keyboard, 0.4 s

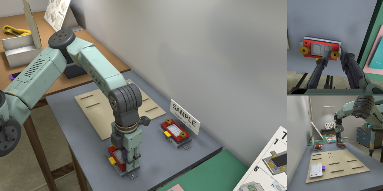R -44 619 491, 0 100 0, 66 0 -75, 32. Base. Camera 673, 1 59 80, 100 -1 0

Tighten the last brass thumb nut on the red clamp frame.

> q49
